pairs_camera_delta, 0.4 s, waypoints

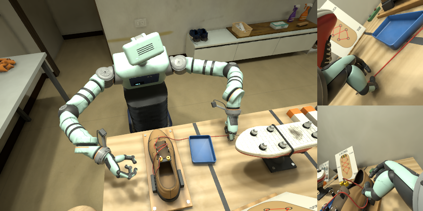R -75 213 581, 96 6 29, 18 67 -72, 6, tips 15 26 91, 15 53 92, 5 37 62. L 328 145 790, 6 67 74, -3 -74 67, 6, tips 15 -26 90, 15 -53 92, 5 -37 62. Base. Camera 705, -6 -67 -74

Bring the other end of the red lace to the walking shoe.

R: position x=+0 y=+0 z=+0 rotation rx=+0.0 ry=+0.0 rz=+0.0 grip=+1 thumb thumb_x=+0 thumb_y=+0 thumb_z=+0 index index_x=+0 index_y=+0 index_z=+0 middle middle_x=+0 middle_y=+0 middle_z=+0 | L: position x=+1 y=+6 z=+9 rotation rx=+0.0 ry=-0.1 rz=+0.1 grip=-1 thumb thumb_x=+0 thumb_y=+0 thumb_z=+0 index index_x=+0 index_y=+1 index_z=+0 middle middle_x=+1 middle_y=+0 middle_z=+0 | base forward=+0 left=+0 turn_left=+0.0
